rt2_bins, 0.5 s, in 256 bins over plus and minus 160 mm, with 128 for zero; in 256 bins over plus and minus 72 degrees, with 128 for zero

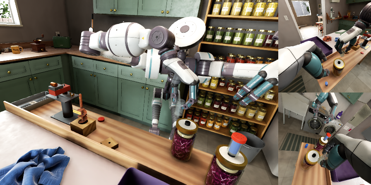R 715 -83 273, 1 1 -100, 72 69 2, 25, tips 21 34 154, 30 80 154, 5 79 154. L 748 114 338, -30 -36 -89, -77 64 0, 36, tips 21 -30 153, 30 -86 155, 6 -86 155. Camera 1233 -229 532, -91 -4 -41, -7 100 7

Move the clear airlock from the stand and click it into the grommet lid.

0 128 162 122 128 128 128 233 128 128 128 128 128 128 128 128 128 127 127 37 146 112 99 177 128 128 128 128 128 128 128 128 128
